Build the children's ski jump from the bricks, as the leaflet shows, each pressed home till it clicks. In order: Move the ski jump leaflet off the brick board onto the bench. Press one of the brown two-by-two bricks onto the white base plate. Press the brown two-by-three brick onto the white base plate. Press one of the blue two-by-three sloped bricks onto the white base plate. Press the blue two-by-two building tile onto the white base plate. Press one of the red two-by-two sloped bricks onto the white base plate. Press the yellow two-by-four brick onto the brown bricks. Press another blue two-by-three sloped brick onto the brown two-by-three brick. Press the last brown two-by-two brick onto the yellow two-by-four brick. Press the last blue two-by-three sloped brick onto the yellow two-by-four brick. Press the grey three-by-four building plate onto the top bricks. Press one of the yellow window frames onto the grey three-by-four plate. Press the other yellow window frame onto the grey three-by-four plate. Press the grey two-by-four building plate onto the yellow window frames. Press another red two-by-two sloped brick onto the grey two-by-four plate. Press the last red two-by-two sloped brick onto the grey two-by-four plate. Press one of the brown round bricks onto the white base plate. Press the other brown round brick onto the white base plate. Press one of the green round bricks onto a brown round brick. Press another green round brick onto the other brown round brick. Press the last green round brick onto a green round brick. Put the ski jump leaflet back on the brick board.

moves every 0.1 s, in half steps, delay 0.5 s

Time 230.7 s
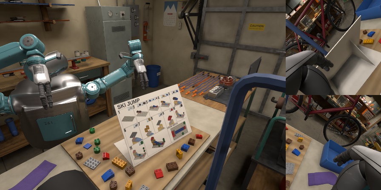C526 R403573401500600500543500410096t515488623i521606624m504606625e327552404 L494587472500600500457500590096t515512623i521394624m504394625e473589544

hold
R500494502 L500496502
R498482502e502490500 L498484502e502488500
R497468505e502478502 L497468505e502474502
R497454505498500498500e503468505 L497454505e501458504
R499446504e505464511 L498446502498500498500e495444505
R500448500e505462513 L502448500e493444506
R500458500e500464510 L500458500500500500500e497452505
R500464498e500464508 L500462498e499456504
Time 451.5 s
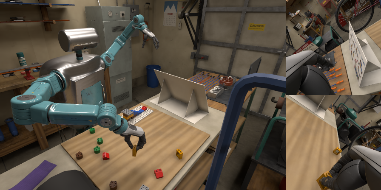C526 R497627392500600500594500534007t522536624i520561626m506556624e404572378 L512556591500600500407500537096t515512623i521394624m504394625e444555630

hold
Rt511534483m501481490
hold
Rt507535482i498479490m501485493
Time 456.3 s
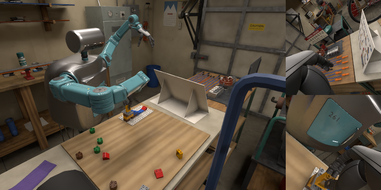C526 R476622473500600500432500573009t513535624i521558625m506560625e456574400 L505556603500600500403500523096t515512623i521394624m504394625e433555632

R502506499
hold
hold
R500500500
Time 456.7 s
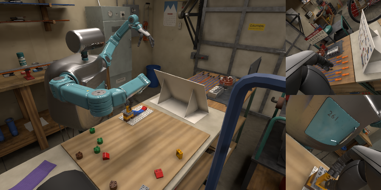C526 R477625472498600508436492577009t513535624i520558625m506560625e454577397 L505556603500600500403500523096t515512623i521394624m504394625e433555632

Rt506535483m499484492
hold
R499502503497496504500
R497504504494492506500
R497506504
R500506500496498502500
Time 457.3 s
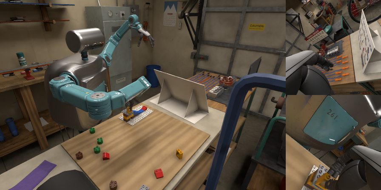C526 R477625472498600508436492577009t513535624i520558625m506560625e454578396 L505556603500600500403500523096t515512623i521394624m504394625e433555632

R500504496
R501502493
hold
R502502499
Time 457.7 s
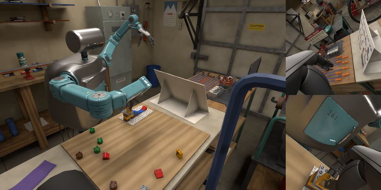C526 R477626473495600506434492575009t513535624i520558625m506560625e456578399 L505556603500600500403500523096t515512623i521394624m504394625e433555632

R501502502
R500502504
R498502501
R496502497
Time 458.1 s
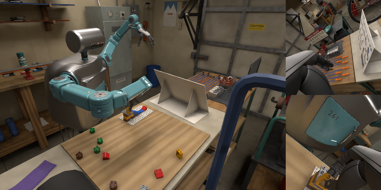C526 R477626472494600505434493575009t513535624i520558625m506560625e456578399 L505556603500600500403500523096t515512623i521394624m504394625e433555632

R496508497
R500512500
hold
hold
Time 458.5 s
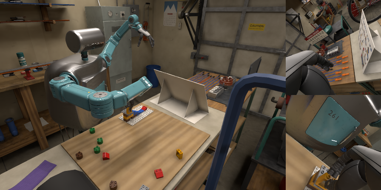C526 R477626473494600505434493575009t513535624i520558625m506560625e456578399 L505556603500600500403500523096t515512623i521394624m504394625e433555632

hold
R500504500t503519493i501489496m499491496
R500500500t501500500i500499500m500499500
Rt500499500i499501500m500501500
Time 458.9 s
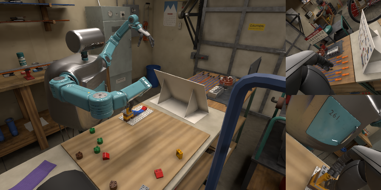C526 R477627472495600505434493575009t513535624i520558625m506560625e456579399 L505556603500600500403500523096t515512623i521394624m504394625e433555632

Rt500499500i499502500m500502500
Rt500499500i499502500m500502500
Rt500498500i499503500m500502500
Rt501494500i501505500m500505500
Rt501496500i503504500m500504500
Rt501498500i503503500m500502500
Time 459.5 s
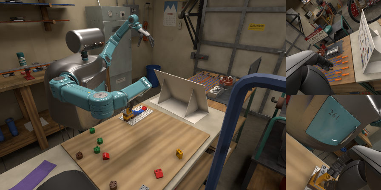C526 R477627472495600505434493575014t513532624i520560626m506562625e456579399 L505556603500600500403500523096t515512623i521394624m504394625e433555632

R501496497t501498500i502503500m500501500e496490497
R505476493500504500500t501498500i501503500m500502500e495480496
R513456486500510500500
R528458471499522498500i501501500
R541474458499532498500
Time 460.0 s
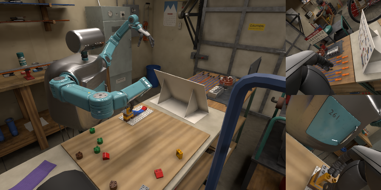C526 R477627472494600505434493575023t514527624i522565626m506566625e456579399 L505556603500600500403500523096t515512623i521394624m504394625e433555632

R548488449499538498500
R548494449500538500500e474494473
R548498449500540500500e476490477
R549502448497540499500e477496478
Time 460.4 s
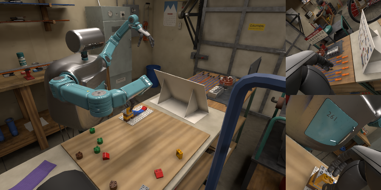C526 R479621470495600505438493578027t515526624i523568626m506568625e454575396 L505556603500600500403500523096t515512623i521394624m504394625e433555633

R549504448497540499500e482498483
R549506448497538499500
R549506448497538499500
R549506448499540498500
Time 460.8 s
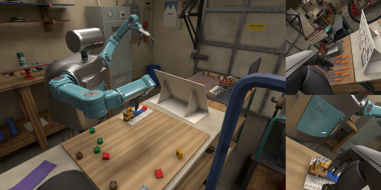C526 R489619460497600506461493592027t515526624i524568626m506568625e448573391 L505556603500600500403500523096t515512623i521394624m504394625e433555633

R548506449499540498500
R548506449497540499500
R549506448497540499500
R549504448497538499500e496494497
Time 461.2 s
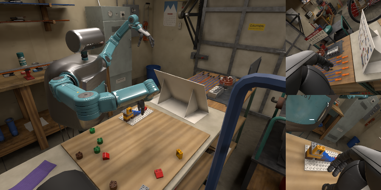C526 R499619449499600505489495599027t515526624i524568626m506568625e445574387 L505556603500600500403500523096t515512623i521394624m504394625e433555633

R549504448498538501500e501490502
R549504448498540501500
R549506448497540499500
R548506449497538499500
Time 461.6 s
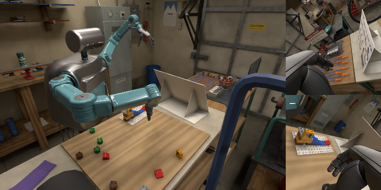C526 R510621438500600504519496598027t515526624i524568626m506568625e443574386 L505556603500600500403500523096t515512623i521394624m504394625e433555633

R550506450497538499500
R550506450498540501500
R549508448498540501500
R548510449499540498500
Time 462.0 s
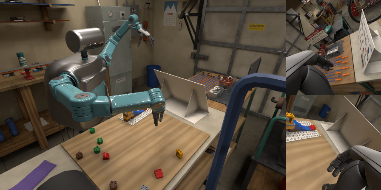C526 R520622427500600503546498589027t515526624i524568626m506568625e443573386 L505556603500600500403500523096t515512623i521394624m504394625e433555633

R548512449497538499500e521500518
R547514452498538501500e527500524
R542518457498534501500e525504525
R535524463498528501500
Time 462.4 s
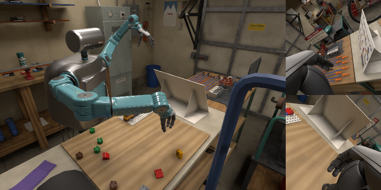C526 R532623414500600501572499570027t515526624i524568626m506568625e446574389 L505556603500600500403500523096t515512623i521394624m504394625e433555633

R522530477499516498500
R510530490499508498500
R503520496
hold
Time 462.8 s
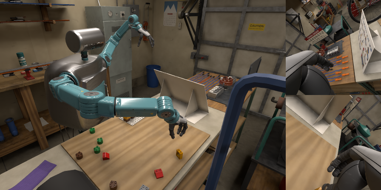C526 R541626405500600501587500550027t515526624i524568626m506568625e451574393 L505556603500600500403500523096t515512623i521394624m504394625e433555633

hold
R500500500
hold
R498510501
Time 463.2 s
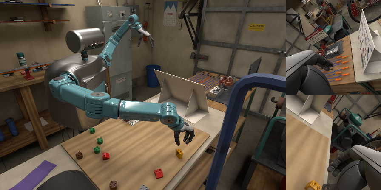C526 R545632401500600500592500540027t515526624i524568626m506568625e453577395 L505556603500600500403500523096t515512623i521394624m504394625e433555632

R495528503
R494542501
R496548500
R498542501t500505500i500494500m500495500
R498534501
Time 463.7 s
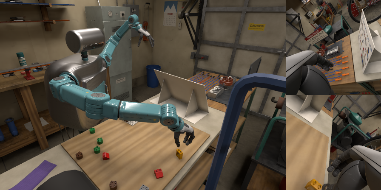C526 R544633401500600500592500540027t515526624i524568626m506568625e453578395 L505556603500600500403500523096t515512623i521394624m504394625e433555632

R500522500i500494500m500495500
Rt500504500i500494500m500495500
Rt500503500i500494500m500495500
Rt500504500i500494500m500495500
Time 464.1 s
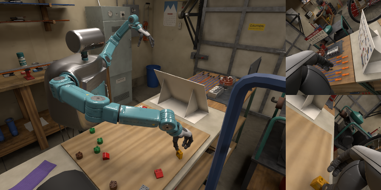C526 R544641401500600500592500540027t515526624i524568626m506568625e452582394 L505556603500600500403500523096t515512623i521394624m504394625e433555632

Rt500499500i500499500m500494500
Rt501513496i498493497m500494497
Rt503527489i497487494m499489494
Rt505538482i496482492m499485491
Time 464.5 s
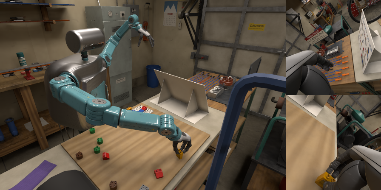C526 R544644401500600500592500540014t515531624i524560626m506562626e453584395 L505556603500600500403500523096t515512623i521394624m504394625e433555632

Rt505536483
R498496501500498500500i497481492
R492474502500494500500
R484450504500490500500m498484491e484464484
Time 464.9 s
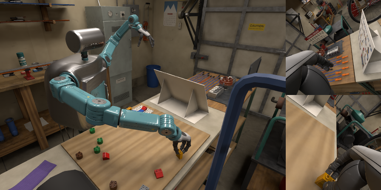C526 R544644401500600500592500540011t515531624i524557626m506558625e453584395 L505556603500600500403500523096t515512623i521394624m504394625e433555632

R466442509500480500500
R449448514500470500500
R439456517500464500500
R437460518501462502500
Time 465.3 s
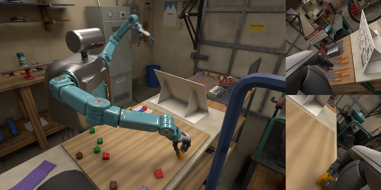C526 R543643401500600500591500542009t515533624i526556625m507558625e452583394 L505556603500600500403500523096t515512623i521394624m504394625e433555632

R435466519501462502500
R436470521501460502500
R435472524501460502500t508536483
R433472527500460500500e466486480
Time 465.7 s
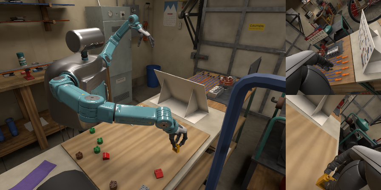C526 R535633404501600500583500556009t513533624i527555625m503558625e444576387 L505556603500600500403500523096t515512623i521394624m504394625e433555633

R431474533500462500500
R431478537501462502500t509536482i492482491
R430480543501462502500
R428480548501462502500
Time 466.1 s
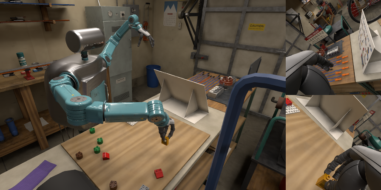C526 R522625408500600500564500577009t513533624i527555625m503558625e437575381 L505556603500600500403500523096t515512623i521394624m504394625e433555633

R425482554501460502500e476490490
R423484560501460502500t502534483i501477490m502489494
R422486565501462502500
R422488570501462502500t498534484
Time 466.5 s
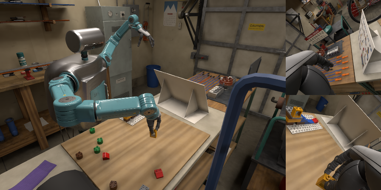C526 R507620415501600500540500592009t514533624i523557626m503557624e430573377 L505556603500600500403500523096t515512623i521394624m504394625e433555633

R423488571501462502500
R426490574501462502500t497534484m501490495e506490503
R434492575501462502500e519488510
R442494574501462502500e532488517
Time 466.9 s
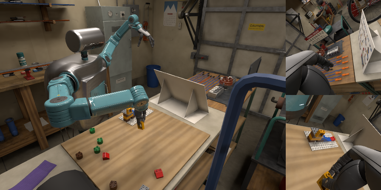C526 R491616427500600500513500599007t520534623i519560626m504554623e425572376 L505556603500600500403500523096t515512623i521394624m504394625e433555633

R452496576501460502500
R461500576501460502500t499534483
R476504577500462500500
R490508578502462499500
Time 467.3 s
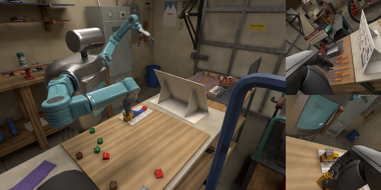C526 R475614442500600499485501599008t518534624i520559626m506556624e427570376 L505556603500600500403500523096t515512623i521394624m504394625e433555633

R503512578503462501500t503533484i500479491m498484492e579500566
R513516575501464502500e576500573
R516520567500470500500t508533484i501480491m499482490e566506571
R512524555502474499500e550514559
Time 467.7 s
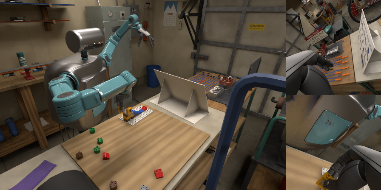C526 R465614458500600499457501590009t514534624i520558626m507558625e438568383 L505556603500600500403500523096t515512623i521394624m504394625e433555633

R507528535502484499500e530512538
R504528516500492500500e515512519
R502520504t510534484m498483491
hold
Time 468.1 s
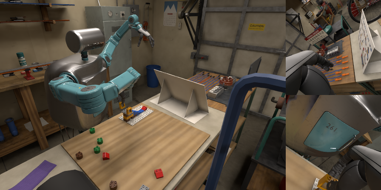C526 R466616474500600500434500575009t508534623i516557625m504559626e454569398 L505556603500600500403500523096t515512623i521394624m504394625e433555632

R500500500
hold
Ri503479491m503485493
R500500500497500506500
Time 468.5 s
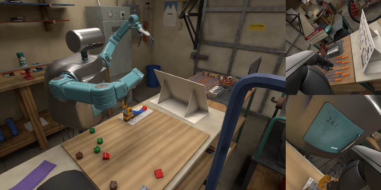C526 R468622481499600500427500568009t508534623i517556625m507559625e458572403 L505556603500600500403500523096t515512623i521394624m504394625e433555632

R500502496492500518500
R500506496491502521500i496486493m498482490
R501512497t510534484i494489495m496480489
R500512500497500504500
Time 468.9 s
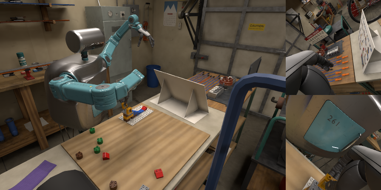C526 R468622481500600500427500568009t512533624i517558625m503557624e458572403 L505556603500600500403500523096t515512623i521394624m504394625e433555632

R500510500t514534484m494479488
R500506500i497485493m499481489
Ri497483492m500482491
hold
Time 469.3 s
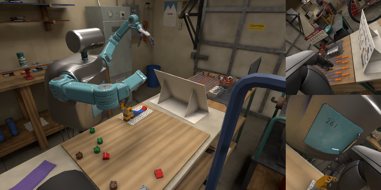C526 R467623480489599495427495569006t507535623i526552624m511560626e460574406 L505556603500600500403500523096t515512623i521394624m504394625e433555632

Rt509535483m496482490
Rm499483490
R500500500502500499500
R503500501505504497500m495482490
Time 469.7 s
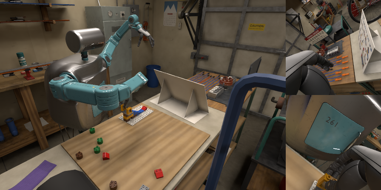C526 R467625480488599494427495569009t513533624i525556626m509558625e461574406 L505556603500600500403500523096t515512623i521394624m504394625e433555632

R505498502507508496500
R504498503505508497500m497483491
R501500502i496481492m503488494
Ri496480491m505492496
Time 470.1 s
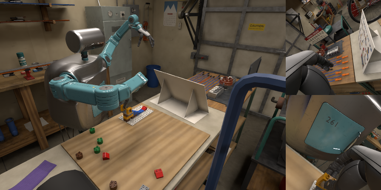C526 R467625480488599494427495569009t514533624i524556625m510558625e461574406 L505556603500600500403500523096t515512623i521394624m504394625e433555632

hold
Rt502535483m501488493
R500500500500492500500i493482492m499485492
R499502503500480500500
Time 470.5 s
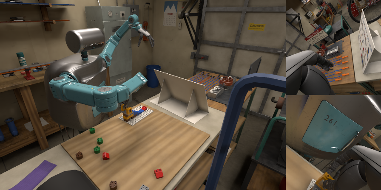C526 R468625480490600499430494572009t518533624i524558626m501554623e459575404 L505556603500600500403500523096t515512623i521394624m504394625e433555632

R501502506500472500500e517496532
R501502506500470500500i496480491
R500504504499476498500
R499506503
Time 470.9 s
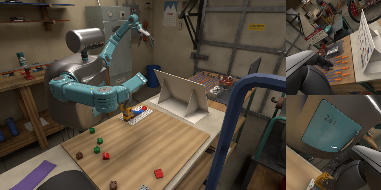C526 R468625480490600499430494571009t517533624i527557626m507558625e460575404 L505556603500600500403500523096t515512623i521394624m504394625e433555632

R502504499500496500500i492483493m498484491
R502504495
R502504495
Ri495480491m499484492
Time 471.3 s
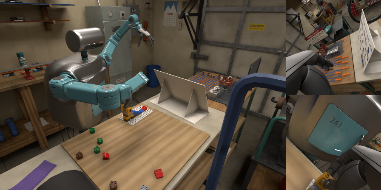C526 R468626481491600497417494555009t516533624i528556625m507558625e463575410 L505556603500600500403500523096t515512623i521394624m504394625e433555633

R503502501
R500502504
hold
R496504500
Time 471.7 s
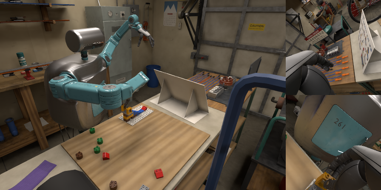C526 R468626481491600497416494553009t516534624i524558626m505558624e463576410 L505556603500600500403500523096t515512623i521394624m504394625e433555633

R496506497
R499512498
R499514498
hold
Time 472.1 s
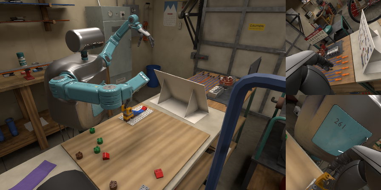C526 R468626481491600497416494553009t516533624i527557626m503558625e463576411 L505556603500600500403500523096t515512623i521394624m504394625e433555633

R499514498498500501500
hold
hold
R499506498
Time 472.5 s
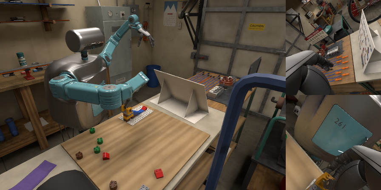C526 R468626481491600497416494554009t515533624i527557626m503558625e463576411 L505556603500600500403500523096t515512623i521394624m504394625e433555633

R499500498
R499498498
R500494500i493480490
hold
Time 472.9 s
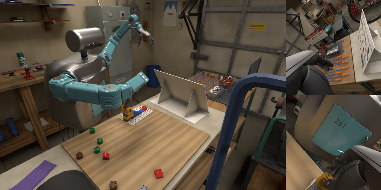C526 R468626481491600496416495554009t515533624i527557626m503558625e463576411 L505556603500600500403500523096t515512623i521394624m504394625e433555633

hold
hold
R497500499502510499500
R496502500504520498500t503534483i497478490m502486493
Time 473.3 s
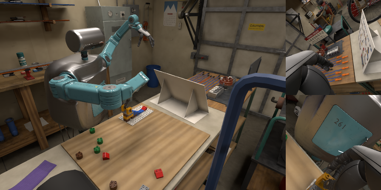C526 R468626481491600496416495553009t515533624i526557626m503558625e463576411 L505556603500600500403500523096t515512623i521394624m504394625e433555633

R497504499504516498500
R500506500
R504504500
R506504499
